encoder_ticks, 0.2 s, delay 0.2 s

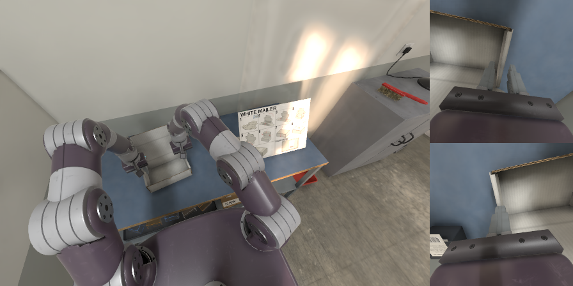R joints -22 55 10 78 0 37 12, 509 -11 96, 0 0 -100, -15 99 1, 0. L joints 2 36 32 84 0 27 7, 476 203 97, 1 0 -100, -15 99 0, 30. Torso joints 807. Base. Head -18 53. Camera 16 -22 834, 57 -19 -80, -31 -95 0
1803,2674,2163,2934,2054,2468,2189,0,2067,2461,2408,3006,2043,2359,2133,30,807,0,0,2048,1844,2652

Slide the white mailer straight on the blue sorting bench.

1804,2673,2163,2934,2053,2469,2189,30,2067,2460,2409,3007,2041,2357,2134,30,807,0,0,2048,1844,2652
